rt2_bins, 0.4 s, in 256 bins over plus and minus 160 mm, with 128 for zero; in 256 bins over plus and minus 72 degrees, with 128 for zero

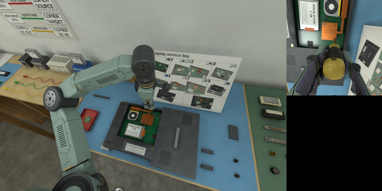R 617 -115 1056, 1 0 -100, 100 9 1, 31. Base. Camera 342 -226 1562, 50 25 -83, 28 -95 -12

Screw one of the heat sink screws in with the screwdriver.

0 130 129 128 128 128 40 254 128 128 128
